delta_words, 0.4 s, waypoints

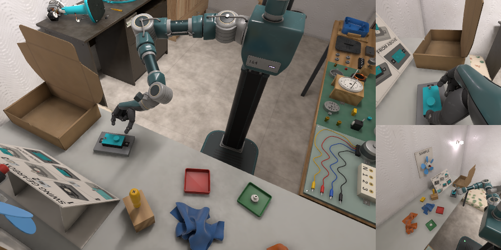R -235 745 615, -36 78 -50, -83 -2 56, 35, tips 15 12 124, 15 81 125, 6 43 74, -10 41 66, -22 39 60. Base. Camera 1645, 4 76 65, 100 -5 0

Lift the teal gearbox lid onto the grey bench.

R left 4 down 20 away 12 tipnear 2 cw 3 open 1t500500500i500500500m500500500r500500499l500500500 B500500500
